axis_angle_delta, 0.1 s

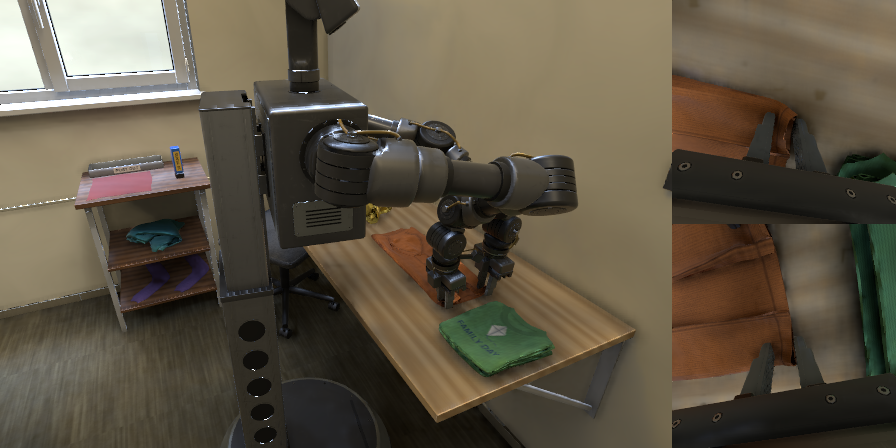R 396 -66 17, 16 12 -98, 16 -98 -10, 25. L 532 -42 15, -1 8 -100, 16 -98 -9, 23. Base. Camera -108 -895 723, 21 87 -45, 97 -24 -1

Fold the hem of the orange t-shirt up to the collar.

right position: 0.0 0.0 -0.2; rotation: -0.98 -0.18 0.02 0.7; gripper: 2.2
left position: 0.1 -0.1 -0.1; rotation: 0.86 -0.47 -0.17 0.1; gripper: 2.0
base: 0.0 0.0 0.0
